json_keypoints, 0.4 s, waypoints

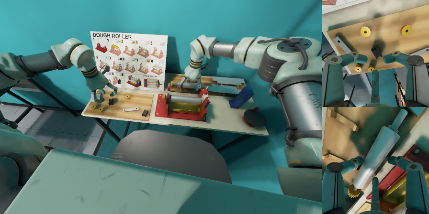R 599 -70 35, 0 0 -100, -100 -5 0, 66, tips 0 -41 147, 36 21 146, -36 20 146. L 412 367 66, 0 0 -100, 36 -93 0, 40, tips 0 28 132, 24 -14 132, -24 -14 132. Base. Camera 97 15 511, 56 10 -83, 18 -98 0
{"right": {"points": [598.6, -69.8, 154.8, 641.9, -67.4, 34.9, 555.6, -72.1, 34.7], "thumb": [0.0, -41.3, 146.7], "index": [35.8, 20.7, 146.3], "middle": [-35.5, 20.4, 146.4]}, "left": {"points": [411.3, 367.6, 185.8, 422.5, 339.5, 66.0, 401.2, 395.3, 65.7], "thumb": [0.0, 27.6, 132.4], "index": [23.9, -14.3, 132.4], "middle": [-24.4, -14.0, 132.4]}, "base": [0.0, 0.0, 0.000]}

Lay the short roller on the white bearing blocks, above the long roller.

{"right": {"points": [598.6, -69.8, 154.6, 636.7, -67.7, 34.6, 560.8, -71.8, 34.6], "thumb": [0.0, -39.3, 145.8], "index": [29.8, 17.5, 146.4], "middle": [-29.6, 16.6, 146.4]}, "left": {"points": [411.2, 367.8, 185.8, 422.6, 339.5, 65.9, 401.2, 395.4, 65.7], "thumb": [0.0, 28.3, 132.4], "index": [24.2, -14.7, 132.0], "middle": [-24.6, -14.0, 132.5]}, "base": [0.1, 0.0, 0.000]}
